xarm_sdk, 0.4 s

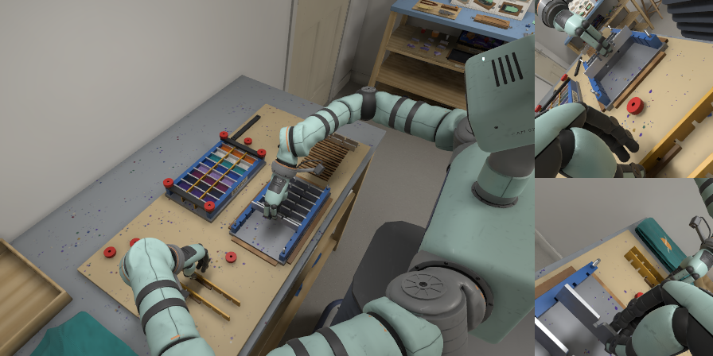R 434 59 77, 0 -1 -100, -1 100 -1, 0, tips 12 33 104, 20 45 105, 6 45 105. L 501 289 56, 0 0 -100, 0 100 0, 11, tips 12 -27 105, 20 -51 105, 6 -51 105. Base. Camera 196 530 784, 34 -59 -73, -84 -54 5
right.set_servo_cartesian([433.5, 58.9, 77.4, -179.6, -0.1, -179.3])
right.set_gripper_position(0)
right.move_thumb(12.4, 32.7, 104.4)
right.move_index(19.7, 44.8, 105.4)
right.move_middle(5.6, 45.0, 105.1)
left.set_servo_cartesian([501.1, 288.6, 56.3, -179.8, 0.1, -179.8])
left.set_gripper_position(115)
left.move_thumb(12.4, -27.5, 104.6)
left.move_index(20.2, -50.9, 105.4)
left.move_middle(5.5, -51.0, 104.8)
base.move(0.0, 0.0, 0.0)

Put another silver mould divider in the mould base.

right.set_servo_cartesian([435.1, 60.4, 73.6, -179.6, 1.0, -179.6])
right.move_thumb(13.5, 43.2, 100.6)
right.move_index(19.1, 39.6, 103.3)
right.move_middle(5.0, 40.1, 102.5)
left.set_gripper_position(121)
left.move_thumb(12.4, -27.1, 104.7)
left.move_index(20.3, -51.2, 105.4)
left.move_middle(5.5, -51.2, 104.9)
base.move(-0.1, -0.1, 0.0)
